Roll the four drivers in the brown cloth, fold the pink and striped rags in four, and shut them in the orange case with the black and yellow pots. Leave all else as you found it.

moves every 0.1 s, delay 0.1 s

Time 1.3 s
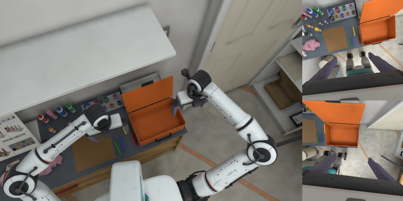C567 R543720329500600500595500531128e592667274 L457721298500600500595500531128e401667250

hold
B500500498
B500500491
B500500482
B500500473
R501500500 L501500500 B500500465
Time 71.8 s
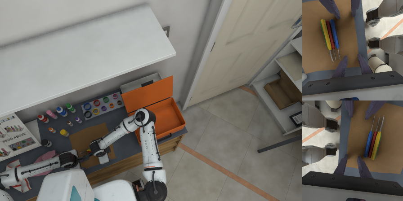C567 R432821290500600500463500593039e493721318 L396821275500600500537500407041e333728244

hold
R500502501500500500494 L500502501500500500500
R499502502 L499502502500500500494
R499502504500500500494 L499502503500500500494
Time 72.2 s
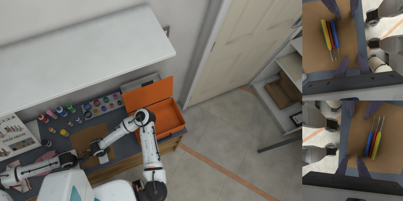C567 R432821290500600500463500593034e493721318 L396821275500600500537500407032e333728243

R498502504 L498502504500500500494
R499502504501500500494 L498502504500500500494
R498502505 L498502504500500500494e502498502
R499502505500500500494 L498502504500500500494e502498502
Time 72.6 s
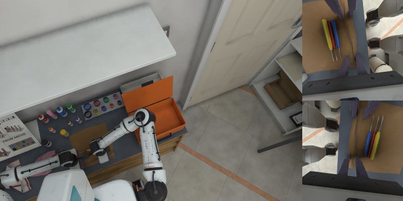C567 R432821290500600500463500593022e493721318 L395821276500600499537499407021e333728243

R499502505 L498502504501500500494e501498501
R499502505501500500494 L498502504501500500494
R498502506 L498502504500500500495
R499502505501500500497 L498502505500500500496
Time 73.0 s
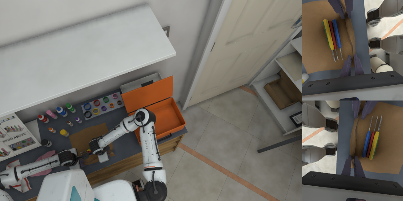C567 R431821291500600500463500593011e493721318 L395821277501600500537499407010e333727244

R499502505 L498502504
R499502505500500500497 L498502504501499501497
R499502505 L498502504
R500502504501501500497 L498502503500500500500
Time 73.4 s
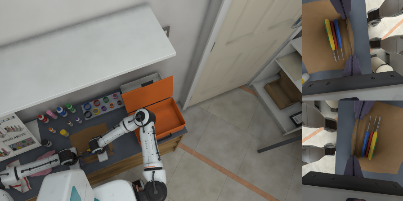C567 R431821292500600499463501593003e493721318 L395821278500600499537499407002e334727244

hold
R500502503501500500500 L498502502500500500497
R500502503501500500504
hold
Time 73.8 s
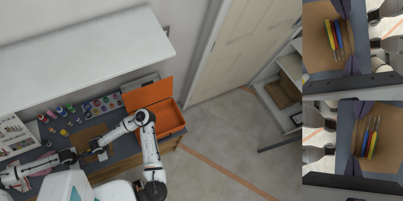C567 R431821293500600500463500593002e493721318 L395821279501600499537499407002e334727244

L498502502501500501504
hold
hold
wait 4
R501500502499500499500 L498499502499499499500
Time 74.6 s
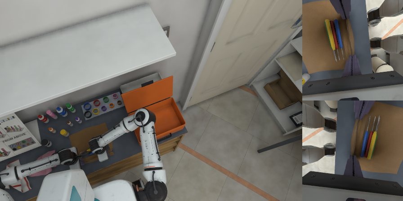C567 R431821293500600500463500593002e493721318 L395821279500600499537499407002e334727244

R500497503497500499500 L498497502497499499500
R500494503496500498500 L499494502496500499500
R500492503495500498500 L499492502495500498500
R499492503494500498500 L499492502494500498500
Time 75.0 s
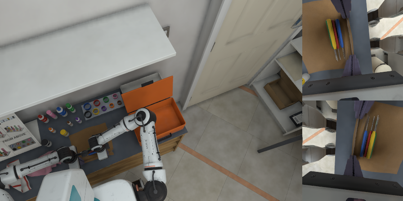C567 R431820294502600496463504593002e494721318 L394820279502600496537496407002e334726244

R499493504494500497500 L498493503493500498500
R499494504494500497500 L498493505493500498500
R498494505493500497500 L498494505493500498500
R498494506493500497500 L498495505493500498500
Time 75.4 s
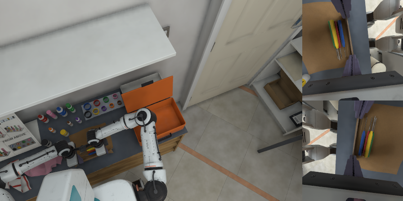C567 R430817295505599487464514592002e494721318 L394817281505599486537485408002e334726245

R498495506493500498500 L497495506493500497500
R498496506494500498500 L497495506494500497500
R498496506494500497500 L498496506494500498500
R498496506493500497500 L498497506493500498500
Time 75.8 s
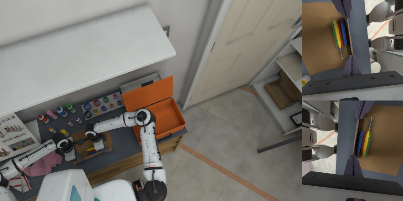C567 R429814298509597477464525590002e493723318 L393814283510597477536475410002e336726247

R497497507493500497500 L497497507493500497500
R497498507493500497500 L497498507493500497500
R497499507494500498500e491503498 L497499507493500498500
R498499507494500498500 L497499507494500498500
